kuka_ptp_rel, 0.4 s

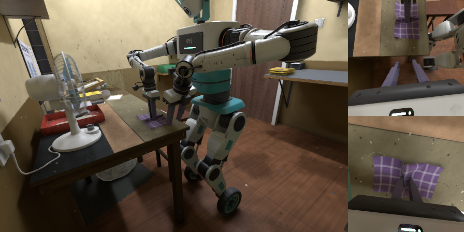R joints 78 29 -101 113 74 -79 86, 360 -82 766, 0 0 -100, 1 -100 0, 18. L joints 84 66 -97 121 97 -60 -32, 370 171 840, -1 -43 -90, -99 -12 7, 44. Torso joints 323. Base. Camera 707 749 1134, -47 -80 -38, -85 53 -6

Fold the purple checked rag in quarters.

R: PTP_REL {A1 0.03, A2 0.15, A3 -0.15, A4 0.51, A5 -0.58, A6 -0.03, A7 0.41}
R: GRIP(9.0)
